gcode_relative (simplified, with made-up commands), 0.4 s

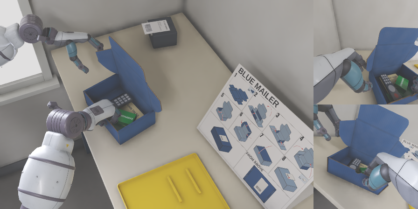R 625 0 63, 21 18 -96, 98 0 22, 0, tips 22 51 152, 28 68 154, 6 68 154. L 707 210 142, 15 -58 -80, -98 -1 -18, 52, tips 22 -22 154, 30 -96 155, 6 -93 155. Base. Camera 290 -752 1141, 38 51 -77, 80 -60 0

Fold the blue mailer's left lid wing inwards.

T1 G91 G1 X0.4 Y0.1 Z-0.1
T2 G91 G1 X-5.5 Y-41.5 Z-0.6 A2.1 B-2.2 C0.5 S49.2
T2 M100 (index) -0.4 1.2 0.1
